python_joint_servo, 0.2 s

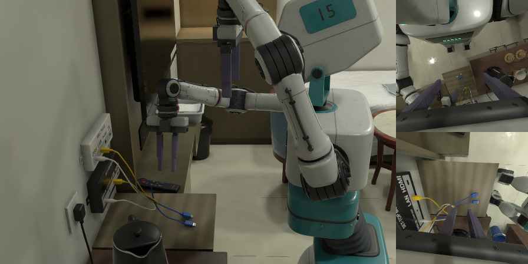R joints 81 20 -61 77 86 -100 -39, 530 -50 187, -1 30 -95, -100 -6 0, 33. L joints 160 8 -109 69 -23 110 -119, 304 29 508, 0 0 -100, 0 100 0, 128. Torso joints 336. Base. Camera 108 1191 909, 22 -88 -42, -97 -23 -4
right.servo_j([1.412, 0.351, -1.061, 1.339, 1.503, -1.738, -0.678])
right.gripper.move(0.033)
left.servo_j([2.785, 0.145, -1.904, 1.210, -0.408, 1.917, -2.072])
left.gripper.move(0.128)
torso.move(0.336)
base.move(0.000, 0.000, 0.000)

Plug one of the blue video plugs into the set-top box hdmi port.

right.servo_j([1.413, 0.302, -1.105, 1.289, 1.505, -1.791, -0.980])
